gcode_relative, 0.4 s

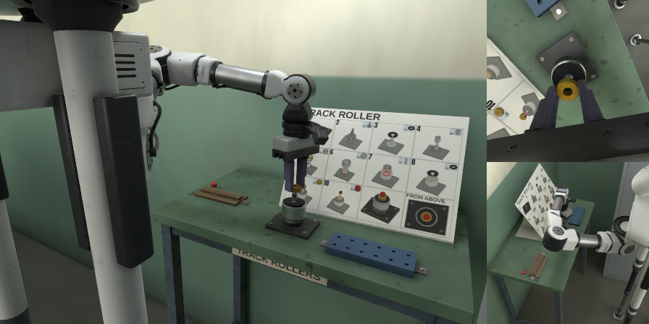R 606 -162 111, 1 0 -100, -94 34 -1, 28. Base. Camera -85 -439 387, 82 50 -29, 52 -85 0

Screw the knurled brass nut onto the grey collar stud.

G91 G1 X-0.8 Y0.0 Z-6.3 A0.0 B0.0 C0.0 S17.3
